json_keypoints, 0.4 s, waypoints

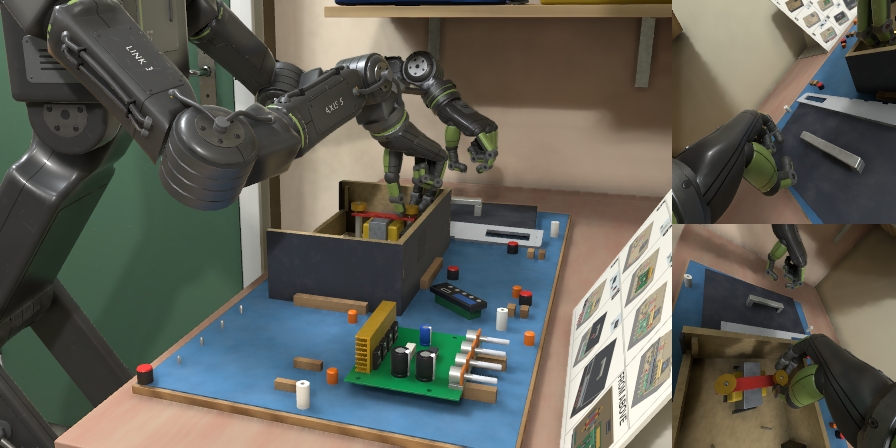R 475 2 92, 0 1 -100, 72 69 1, 20, tips 13 28 125, 24 62 126, 6 64 126, -10 40 58, -22 40 53. L 582 240 86, 13 -12 -98, -75 63 -17, 11, tips 18 -28 106, 18 -66 108, 6 -43 74, -10 -40 66, -22 -39 60. Base. Camera 500 -1087 390, -12 95 -29, 99 12 -1
{"right": {"points": [475.2, 0.9, 212.4, 460.9, -11.5, 92.3, 489.6, 16.2, 92.6], "thumb": [13.3, 28.1, 124.5], "index": [24.3, 62.1, 125.6], "middle": [6.1, 63.8, 125.6], "ring": [-9.8, 39.6, 58.2], "little": [-21.9, 39.6, 52.5]}, "left": {"points": [566.2, 254.3, 204.2, 570.0, 250.2, 83.3, 593.6, 230.4, 88.8], "thumb": [17.6, -28.5, 106.0], "index": [17.9, -66.3, 108.2], "middle": [5.8, -43.2, 74.5], "ring": [-9.7, -40.1, 65.8], "little": [-21.6, -39.1, 59.7]}, "base": [0.0, 0.0, 0.000]}

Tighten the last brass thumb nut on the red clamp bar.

{"right": {"points": [476.1, -0.1, 210.6, 472.8, -26.8, 90.6, 479.1, 26.4, 90.5], "thumb": [14.4, 22.1, 124.4], "index": [24.4, 71.1, 125.6], "middle": [6.1, 71.3, 125.5], "ring": [-9.8, 39.5, 62.0], "little": [-20.9, 39.5, 57.5]}, "left": {"points": [566.4, 254.1, 204.1, 570.2, 250.1, 83.2, 593.8, 230.2, 88.6], "thumb": [17.6, -28.4, 106.0], "index": [18.3, -65.6, 108.1], "middle": [5.8, -43.2, 74.6], "ring": [-9.7, -40.2, 65.7], "little": [-21.4, -39.1, 59.7]}, "base": [0.0, 0.1, 0.000]}
